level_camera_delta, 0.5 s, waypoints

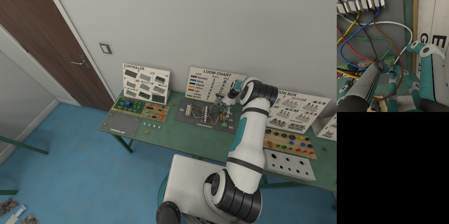R 476 852 608, 0 100 0, 97 0 23, 3, tips 0 -6 145, 59 -19 147, 7 9 147, -8 9 147, -110 -35 131. Base. Camera 1761, 0 83 55, 100 0 0

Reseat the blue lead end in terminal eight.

R499505498500500500497t500510495i500500500m493495496r506494496l499500499 B500500500
